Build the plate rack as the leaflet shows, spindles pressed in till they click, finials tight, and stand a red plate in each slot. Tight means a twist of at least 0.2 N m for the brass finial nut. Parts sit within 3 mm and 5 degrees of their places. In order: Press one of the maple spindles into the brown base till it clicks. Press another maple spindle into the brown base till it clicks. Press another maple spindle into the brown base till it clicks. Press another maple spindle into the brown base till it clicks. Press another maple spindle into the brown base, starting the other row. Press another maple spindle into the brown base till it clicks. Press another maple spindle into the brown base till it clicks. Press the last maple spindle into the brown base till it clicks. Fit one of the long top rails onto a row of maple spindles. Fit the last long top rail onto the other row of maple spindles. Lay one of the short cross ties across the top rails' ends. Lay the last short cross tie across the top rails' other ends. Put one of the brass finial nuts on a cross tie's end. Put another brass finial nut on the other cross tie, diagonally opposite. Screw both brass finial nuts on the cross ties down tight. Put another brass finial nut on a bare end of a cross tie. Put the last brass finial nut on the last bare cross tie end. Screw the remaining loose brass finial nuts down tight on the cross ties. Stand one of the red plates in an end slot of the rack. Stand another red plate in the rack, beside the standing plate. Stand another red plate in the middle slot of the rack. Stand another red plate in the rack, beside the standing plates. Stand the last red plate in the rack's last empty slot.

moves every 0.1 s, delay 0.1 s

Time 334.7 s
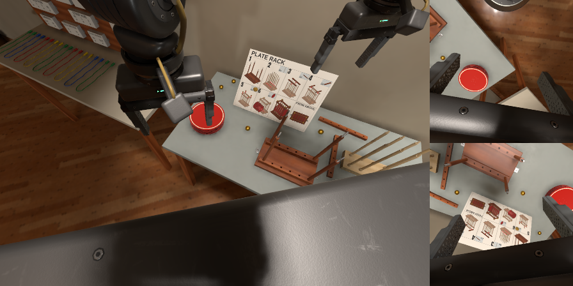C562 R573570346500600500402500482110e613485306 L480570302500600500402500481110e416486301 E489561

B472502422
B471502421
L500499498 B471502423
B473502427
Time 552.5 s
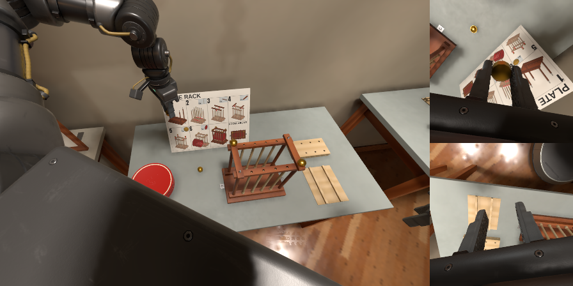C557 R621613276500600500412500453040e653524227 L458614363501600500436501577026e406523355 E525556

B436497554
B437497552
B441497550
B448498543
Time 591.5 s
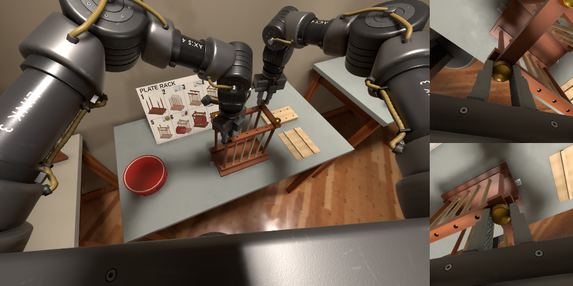C557 R549627391500600500600500505025e577540340 L510627346500600500575500566025e459528325 E496556

R500499500500557499500e499498500 L501499499500557500500e502500501
R500499500500556499500e499500500 L501499499500557500500e500504501
R500499500500556499500e499498500 L501499499500557500500
R501499500500557499500 L501499499500556500500e500500500
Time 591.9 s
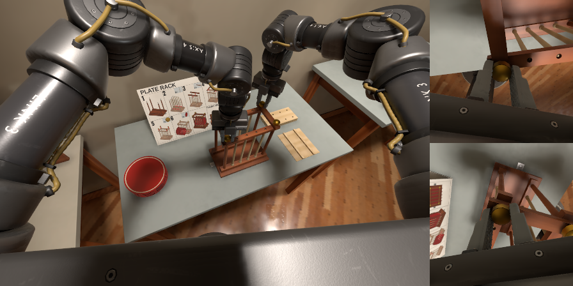C557 R549629391500600500573500432025e577542340 L510630346500600500600500491025e459530325 E496556

R501499500500558499500e498500500 L501499499500557500500e500502501
R501499500500557499500e498498500 L501499499500557500500e501499500
R501499500500557499500e498499500 L501499499500557500500e502498499
R501499500500556499500e498500500 L501499499500556500500e501501500
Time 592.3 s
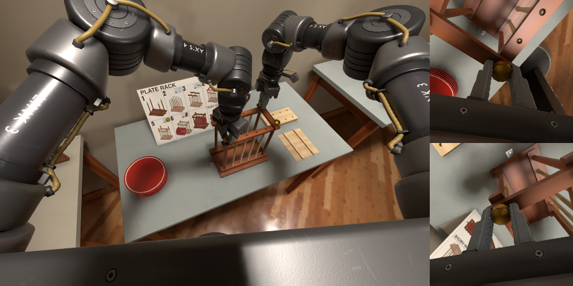C557 R549630391500600500501500400025e577542340 L510630346500600500563500422025e459529325 E496556

R501499500500557500500e499499500 L501499499500557500500e500500500
R501499500500557500500 L501499499500557500500e500500500
R500499499500557499500e499500500 L501499499500557500500e501500500
R500499499500557499500e498497500 L501499499500557500500e501500500
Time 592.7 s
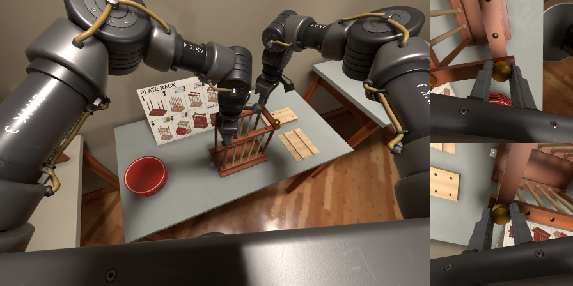C557 R549629391500600500429500430025e577542340 L510630346500600500487500401025e459529325 E496556

R500499499500555500500 L501499499500555500500e500500500
R500499499500544500500e500500500 L501499499500544500500
R500499499500530500500 L501499499500530500500e501498499
R500499499500516500500e499495500 L501499499500516500500
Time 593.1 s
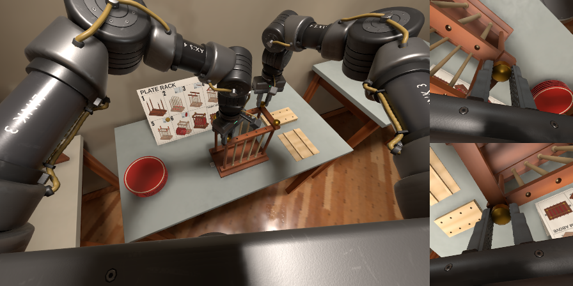C557 R549630391500600500400500492025e577542340 L510630346500600500427500432025e459529325 E496556

L501499499500506500500
hold
hold
R500499499500500500510 L501499499500499500510
hold
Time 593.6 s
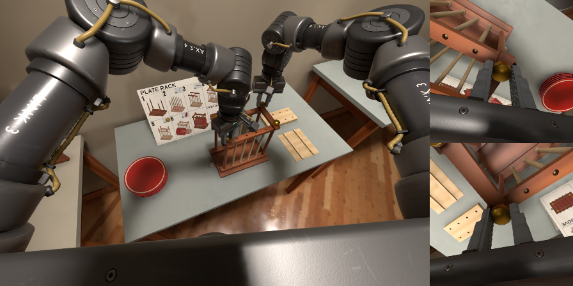C557 R549630391500600500400500501025e577542340 L510630346500600500421500439025e460529325 E496556

hold
hold
R500499500500496500500 L500499500500496500500
R500500500500477500500 L500500500500477500500
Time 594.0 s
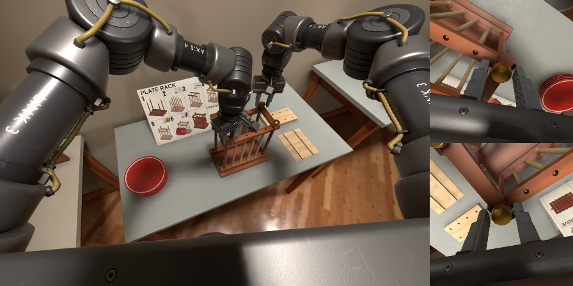C557 R548630391500600500400500500035e576541340 L510630346500600500421500439035e460529325 E496556

R500500500500456500500 L499500500500456500500
R500500500500445500500 L499500500500444500500
R500500500500442500500 L499500500500442500500
R500499500500441500500 L500500500500441500500
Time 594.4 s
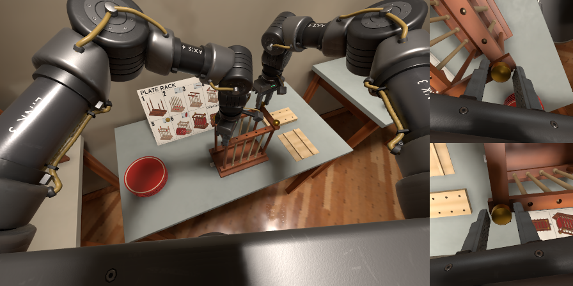C557 R549630391500600500418500443035e576539340 L510630346500600500470500404035e458533326 E496556

R500499500500442500500e497497500 L500500500500442500500
R500500499500443500500 L500500500500443500500e497511502
R500500499500443500500e501500500 L500500500500443500500e499504500
R500499500500442500500e501501500 L500500500500442500500e502499499
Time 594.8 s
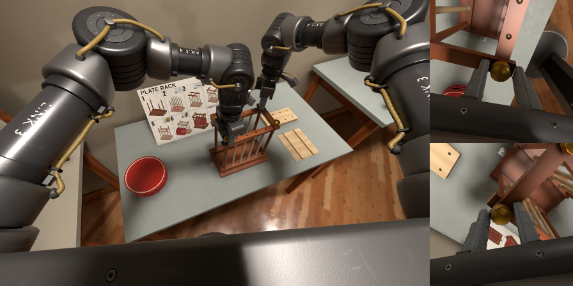C557 R549630391500600500486500401035e575537340 L510630346500600500550500413035e456539328 E496556

R500500500500441500500e501503500 L500500499500441500500e500500500
R501500500500442500500e500500500 L500499499500442500500e500500500
R500500500500442500500e500499500 L499500500500442500500e500501500
R500499500500442500500e500499500 L499500500500442500500e500501500
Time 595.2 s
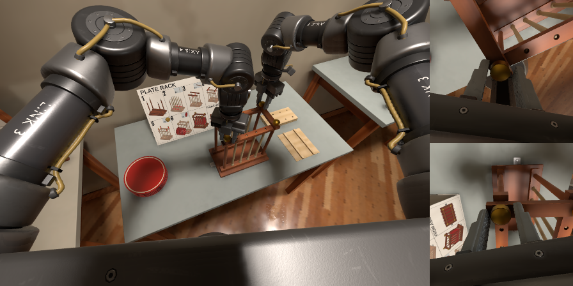C557 R549629391500600500564500423035e575537340 L510629346500600500598500478035e456538328 E496556

R500499500500442500500e501500500 L500500500500442500500e500500500
R500500500500442500500e501501500 L500500499500442500500e500501500
R500500500500442501500 L500499500500442500500e500500500
R500500500500443501500e500499500 L500500500500443500500e502497499
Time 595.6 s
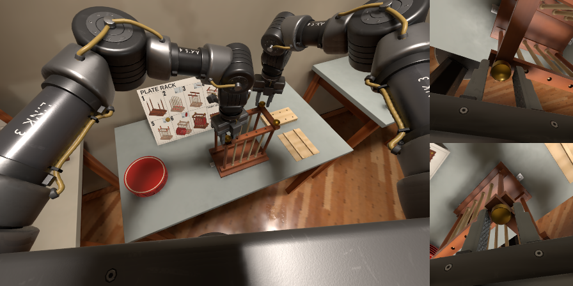C557 R549629391500600500600500494035e575537340 L510630346500600500582500557035e456539328 E496556

R499499500500442500500e500501500 L500500500500442500500
R500501499500442500500e500503500 L500500499500442500500e501500500
R500500500500442500500e500500500 L500500500500441500500e500499500
R500499500500442500500e500499500 L500499500500442500500e500499500
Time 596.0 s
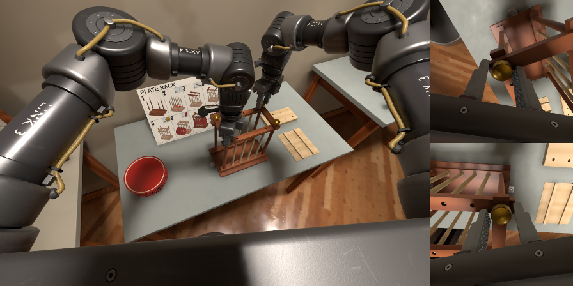C557 R549629391500600500572500569035e575536339 L510629346500600501514499599035e456539328 E496556

R500499499500444500500e500501500 L500500499500444500500e501500500
R500500500500455500500 L500500500500455500500e499498500
R500500500500468500500 L500500500500469500500
R499500500500483500500e500500500 L500499500500484500500
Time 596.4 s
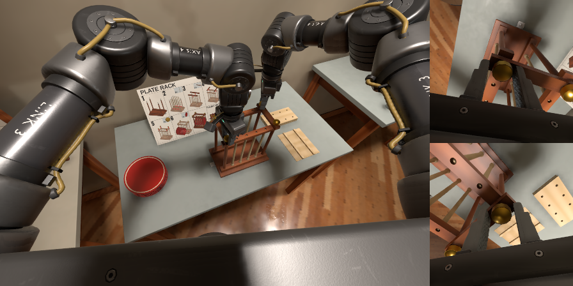C557 R549629391501600500510500600035e575536340 L510630346500600501446499584035e456538328 E496556

hold
hold
R500499500500501500466 L500500500500500500466
hold
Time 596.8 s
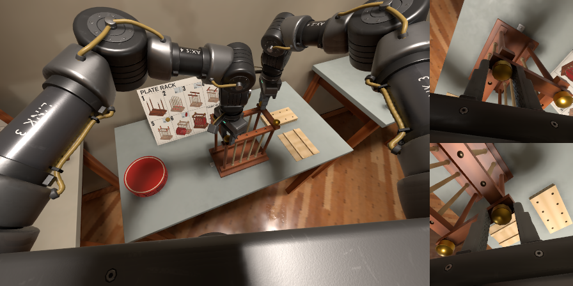C557 R549629391500600500500500600035e575536339 L510629346500600500439499579035e456539328 E496556

R500499500
hold
hold
hold
R500500500500503500500 L500500499500504499500
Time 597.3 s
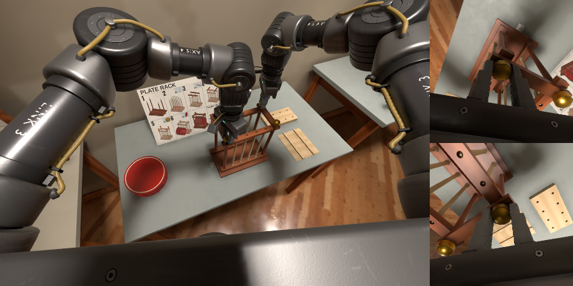C557 R549629391500600500501500600025e575536339 L510629346500600501439499579025e456539328 E496556

R500500500500521500500 L500500499499522500500
R500500500500542500500 L500500499499541500500e505487497
R500500500500553500500 L500500499500552500500
R500500500500555500500 L500500499500555500500
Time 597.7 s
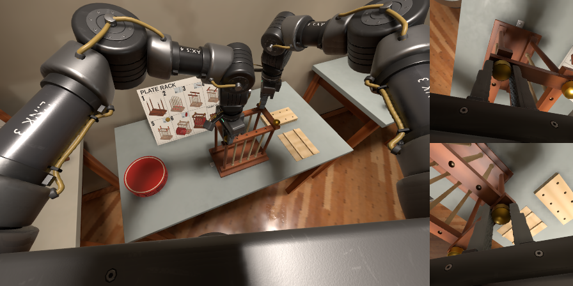C557 R549629391500600500529500596025e575538340 L510629346500600500464500593025e457536327 E496556

R500500500500555500500e504507501 L500500499500555500500
R500500500500555500500 L500500499500555500500
R500500500500554500500e501501500 L500500499500555500500e504491497
R500500500500555500500 L500500499500555500500e503496498
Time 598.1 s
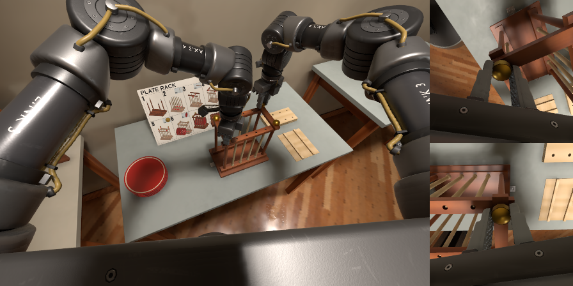C557 R549630391500600500588500547025e576543340 L510630346500600500539500592025e459531326 E496556

R500500500500555500500e500499500 L500500500500555500500e502499499
R500499500500555499500e500497500 L500500500500555500500e501500500
R500499500500554499500e499498500 L500500500500555500500e501501500
R500499500500555499500e500499500 L500500500500555500500e500501500
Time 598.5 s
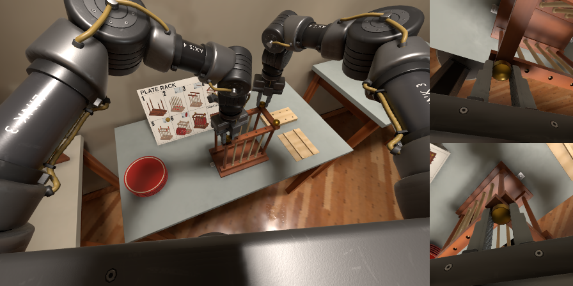C557 R549630391500600500596500472025e577542340 L510630346500600500593500537025e459530326 E496556

R500499500500555499500e499498500 L501500500500555500500e500501500
R500499500500555499500e499499500 L501500500500555500500e503498499
R500499500500555499500e499500500 L501500500500555500500e501500500
R500499500500555500500e499500500 L501500500500555500500e499503501
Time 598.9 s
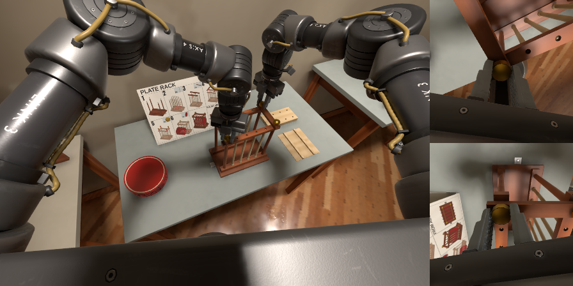C557 R549629391500600500549500413025e577541340 L510629346500600500592500461025e459529325 E496556

R500499500500555500500e499499500 L501500500500555500500
R500499500500554500500e499499500 L501500500500554500500e501501500
R500499500500555500500e498499500 L502500500500555500500
R500499500500555500500e499499500 L502500499500555500500e500501500
